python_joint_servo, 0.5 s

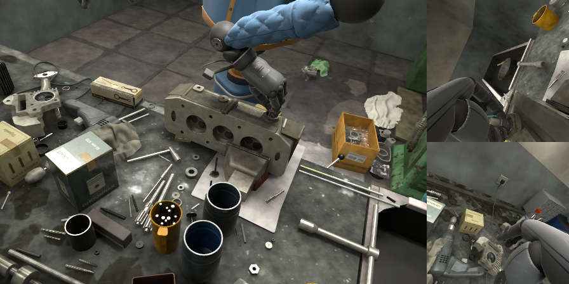R joints 106 0 -105 85 -112 74 -89, 524 79 366, 0 0 -100, 100 0 0, 96, tips 17 -13 122, 29 106 124, 6 107 125, -18 107 121. L joints 78 62 -118 122 -106 114 -15, 218 422 179, -45 10 -89, 22 -95 -22, 1, tips 15 -34 122, 25 -59 125, 6 -45 63, -14 -43 56. Torso joints 504. Camera 712 892 647, -42 -61 -68, -87 49 9
right.servo_j([1.847, 0.003, -1.834, 1.486, -1.957, 1.295, -1.551])
right.gripper.move(0.096)
right.move_thumb(0.017, -0.013, 0.122)
right.move_index(0.029, 0.106, 0.124)
right.move_middle(0.006, 0.107, 0.125)
right.move_ring(-0.018, 0.107, 0.121)
left.servo_j([1.358, 1.082, -2.061, 2.123, -1.842, 1.986, -0.255])
left.gripper.move(0.001)
left.move_thumb(0.015, -0.034, 0.122)
left.move_index(0.025, -0.059, 0.125)
left.move_middle(0.006, -0.045, 0.063)
left.move_ring(-0.014, -0.043, 0.056)
torso.move(0.504)

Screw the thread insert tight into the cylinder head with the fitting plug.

left.servo_j([1.411, 1.088, -2.094, 2.084, -1.744, 1.936, -0.209])
left.gripper.move(0.007)
left.move_thumb(0.015, -0.029, 0.122)
left.move_index(0.025, -0.064, 0.125)
left.move_ring(-0.013, -0.043, 0.056)
